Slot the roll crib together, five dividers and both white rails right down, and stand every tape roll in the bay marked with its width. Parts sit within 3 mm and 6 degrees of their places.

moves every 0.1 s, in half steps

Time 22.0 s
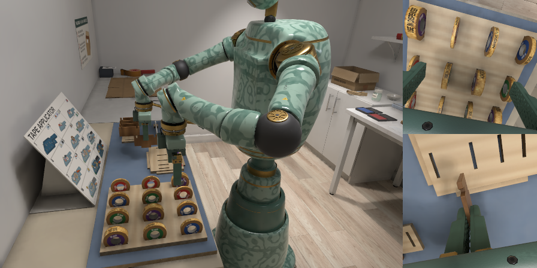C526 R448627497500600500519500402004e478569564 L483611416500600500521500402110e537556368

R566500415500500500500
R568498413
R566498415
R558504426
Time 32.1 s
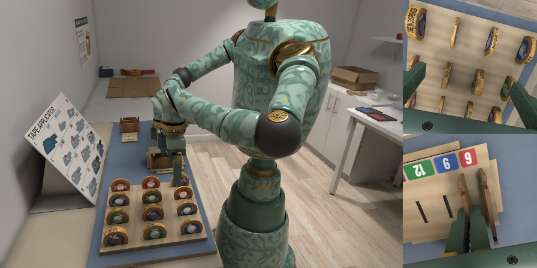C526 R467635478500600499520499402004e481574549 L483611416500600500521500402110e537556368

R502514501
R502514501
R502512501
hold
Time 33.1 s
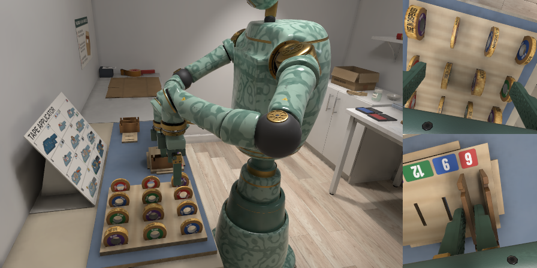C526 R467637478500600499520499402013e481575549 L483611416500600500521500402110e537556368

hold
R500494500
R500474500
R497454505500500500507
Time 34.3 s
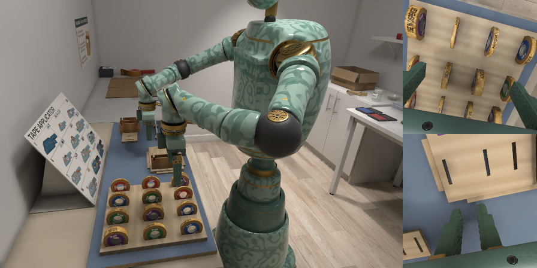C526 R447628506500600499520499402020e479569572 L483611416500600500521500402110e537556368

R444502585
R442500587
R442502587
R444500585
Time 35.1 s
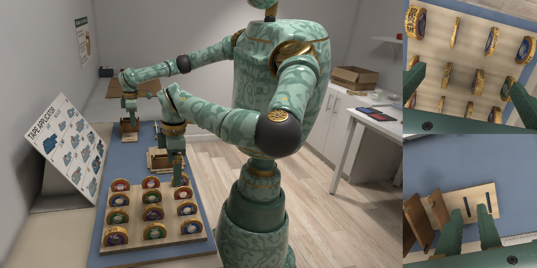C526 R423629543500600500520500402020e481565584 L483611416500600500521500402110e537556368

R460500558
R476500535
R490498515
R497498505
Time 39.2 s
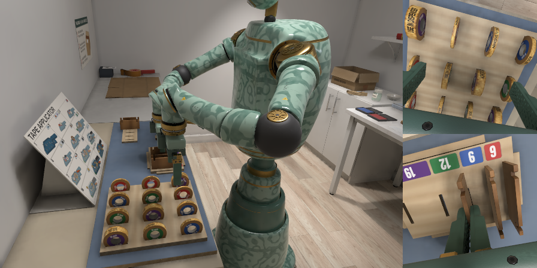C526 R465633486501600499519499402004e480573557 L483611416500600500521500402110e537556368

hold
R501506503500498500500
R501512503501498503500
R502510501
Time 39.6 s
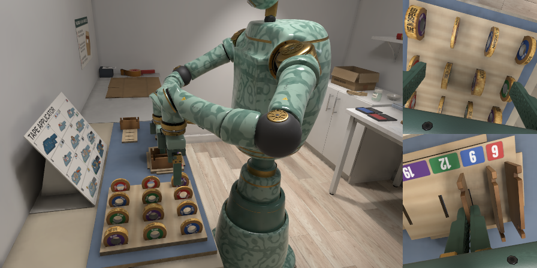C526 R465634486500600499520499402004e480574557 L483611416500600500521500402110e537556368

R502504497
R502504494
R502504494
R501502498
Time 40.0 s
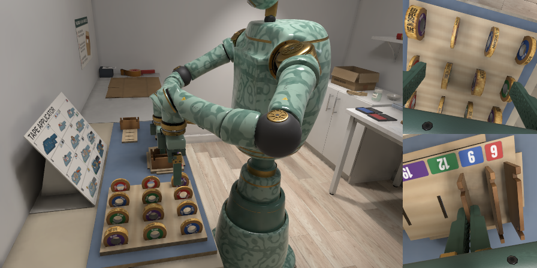C526 R465635486499600500520500402004e480574556 L483611416500600500521500402110e537556368

R502504501
R502510501
R502514501
R502514501
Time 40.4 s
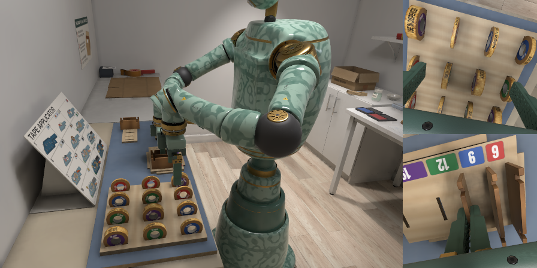C526 R465637486499600499520500402004e481575557 L483611416500600500521500402110e537556368

R502512501
hold
hold
R502504501
R500500500500500500510
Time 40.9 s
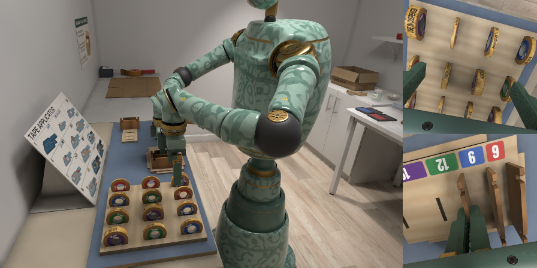C526 R465637486499600499520499402008e481575557 L483611416500600500521500402110e537556368

R500500500500498500509
R500494500e503504499
R502472501
R498454506500502500507
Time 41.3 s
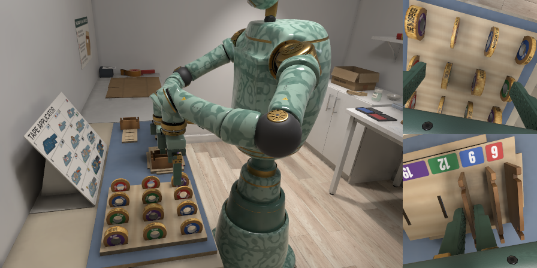C526 R465633486499600499521499402013e481575557 L483611416500600500521500402110e537556368

R479456530
R461470556
R449484577
R446496584
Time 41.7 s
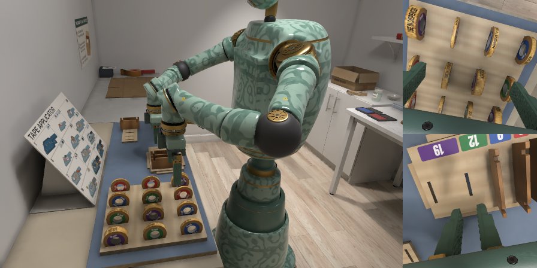C526 R458628496499600499520499402020e479570566 L483611416500600500521500402110e537556368

R445502586
R442502587
R442500587
R442500587
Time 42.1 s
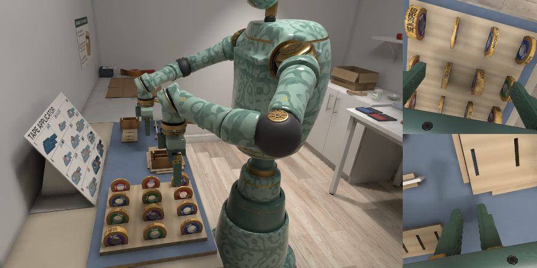C526 R444628517499600499520499402020e481568579 L483611416500600500521500402110e537556368

R442500587
R442502587
R442502587503500499500
R442500587
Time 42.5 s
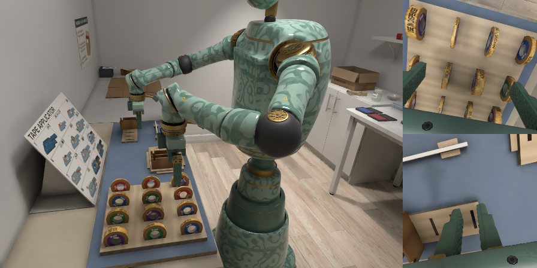C526 R431629536500600500520500402020e483566586 L483611416500600500521500402110e537556368

R441500588
R444500588
R446500584
R449500577
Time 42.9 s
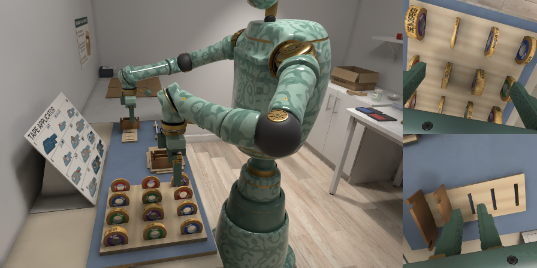C526 R419629554500600500520500402020e483564588 L483611416500600500521500402110e537556368

R460500558
R475500536
R489500516
R497498505
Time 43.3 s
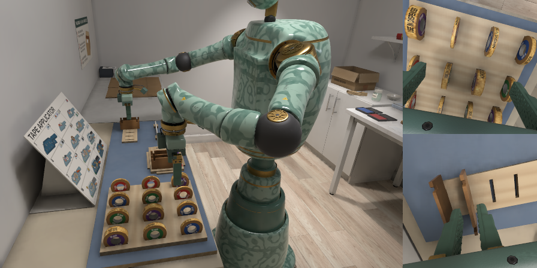C526 R415629561500600500520500402020e482564587 L483611416500600500521500402110e537556368

R500498500
hold
R501502498
R502520501498502499500
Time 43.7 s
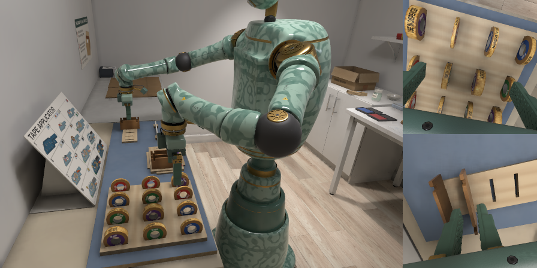C526 R414629561499600500520500402020e482564587 L483611416500600500521500402110e537556368

R502536501
R501538498
R501530498
R503516499
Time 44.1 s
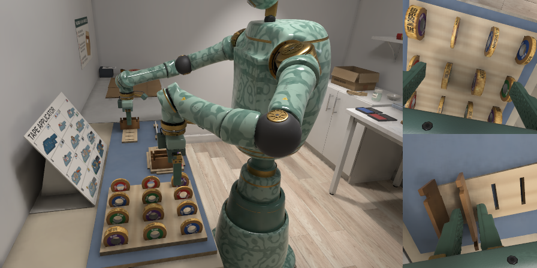C526 R415637561500600499519499402020e482567584 L483611416500600500521500402110e537556368

hold
hold
R500500500500500500480
hold
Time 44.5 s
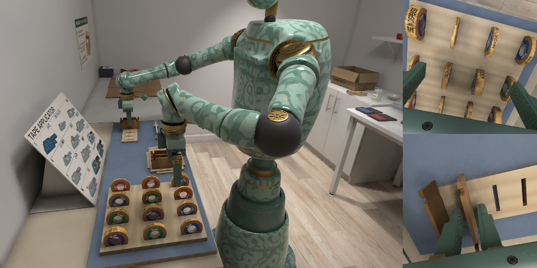C526 R415637561500600499519499402020e482567584 L483611416500600500521500402110e537556368

R500498500
hold
hold
hold
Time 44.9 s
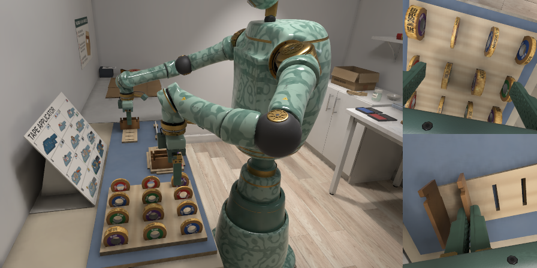C526 R415637561500600499519499402004e482567584 L483611416500600500521500402110e537556368

hold
hold
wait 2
R500472500
R503448495
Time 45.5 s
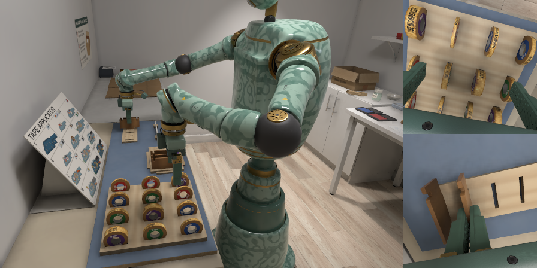C526 R414633561500600499519499402004e482566585 L483611416500600500521500402110e537556368

R520446475
R540462450
R553480430
R561494418
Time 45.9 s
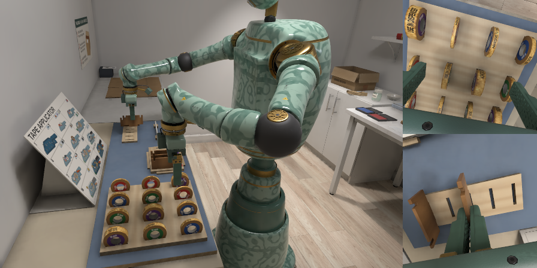C526 R423626550499600500519500402004e483564590 L483611416500600500521500402110e537556368

R565500414498500499500
R565500414
R566500415
R566502415
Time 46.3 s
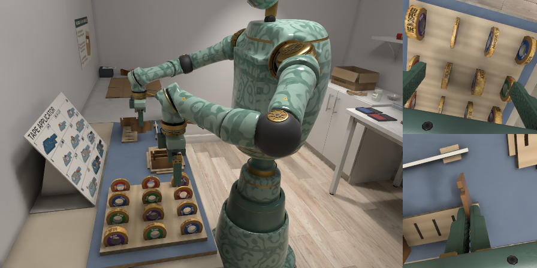C526 R437627532500600499519499402004e484566588 L483611416500600500521500402110e537556368

R565500414
R564500415
R564500415
R564498415
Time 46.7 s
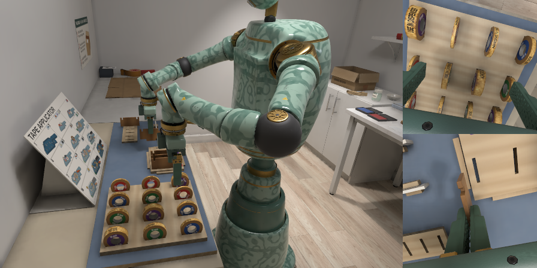C526 R450627513500600499519499402004e481568581 L483611416500600500521500402110e537556368

R563498417
R559500422
R545512439
R530522460
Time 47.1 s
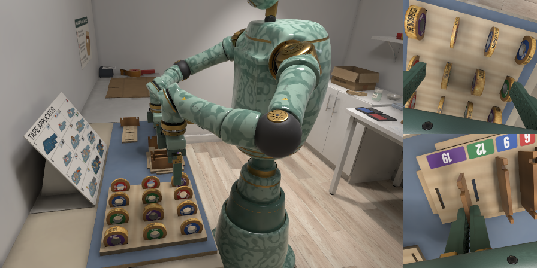C526 R461628498500600499519499402004e479570570 L483611416500600500521500402110e537556368

R516528480
R506526495
R503516499
hold
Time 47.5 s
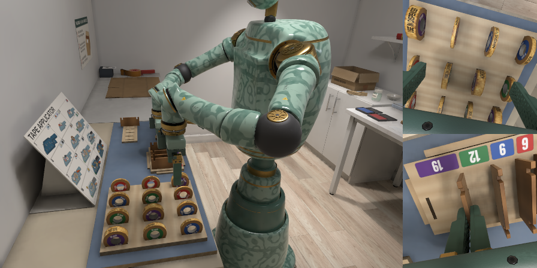C526 R462633497500600499519499402004e480573567 L483611416500600500521500402110e537556368

hold
R499506502
R499512504
R502510501500498500500
R501502498
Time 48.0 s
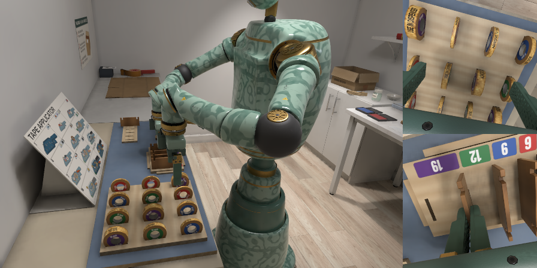C526 R462635497500600499520499402004e481574567 L483611416500600500521500402110e537556368

R501500496
R502500494
R502502497
R500504500
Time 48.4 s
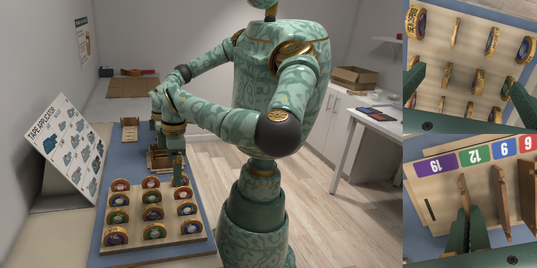C526 R462635497500600500520500402004e481574566 L483611416500600500521500402110e537556368

R502510501
R502514501
R502514501
R500512500
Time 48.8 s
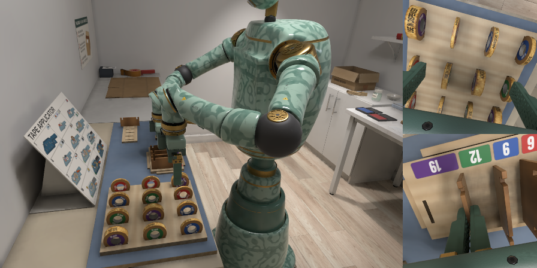C526 R462636497500600499520499402004e481575567 L483611416500600500521500402110e537556368

R500510500
hold
hold
R500504500
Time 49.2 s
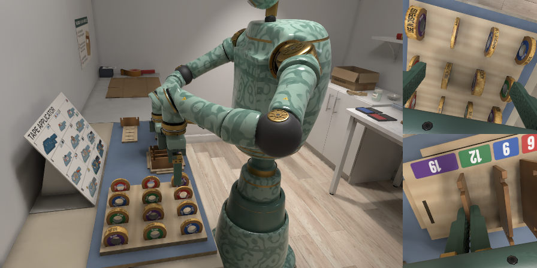C526 R462637497500600499520499402004e481575566 L483611416500600500521500402110e537556368

R500500500500500500510
R500500500500500500509
R500494500
R502472501e498494503
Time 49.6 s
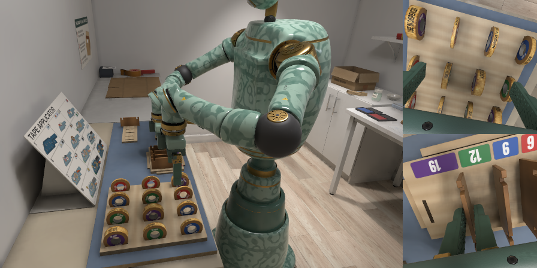C526 R462636497501600499520499402013e481575566 L483611416500600500521500402110e537556368

R498454506500500500507e492482509
R482456529
R462470554
R450486575
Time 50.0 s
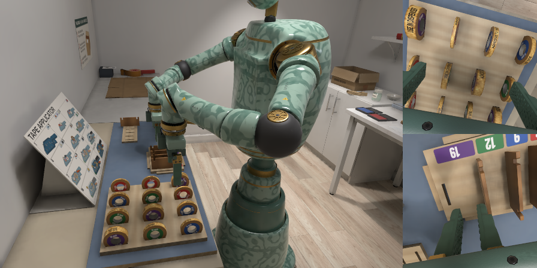C526 R457628504500600499520499402020e480571572 L483611416500600500521500402110e537556368

R444496585
R442500587
R444502585
R444502585
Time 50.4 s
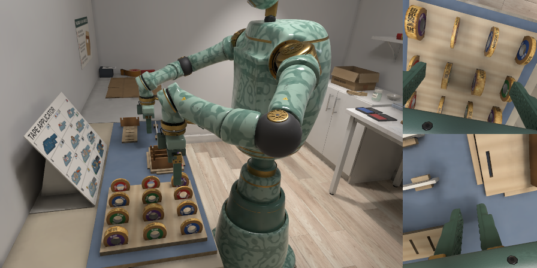C526 R444628523501600499520499402020e482568584 L483611416500600500521500402110e537556368

R445502586
R442500587
R442500587
R442500587
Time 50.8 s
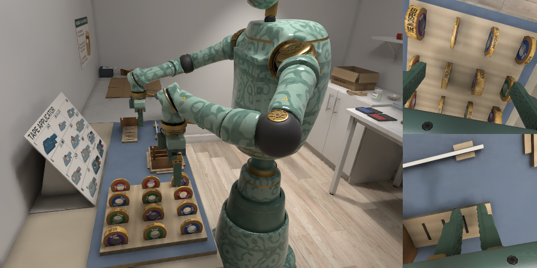C526 R432628542501600499520499402020e485566590 L483611416500600500521500402110e537556368

R444502585502502501500
R444502585
R444500585
R445500583
